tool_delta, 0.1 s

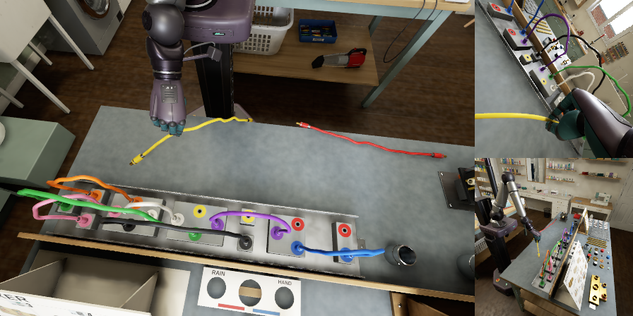R -152 481 300, -21 98 -3, 15 0 -99, 0, tips 16 36 125, 16 54 126, 6 45 63, -10 43 56, -22 42 51. Base. Camera 1506, 1 91 42, 100 -1 0

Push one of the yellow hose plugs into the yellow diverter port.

R495501474500500500501t503532486i507468484m500500500r500500500l500500500 B500500500
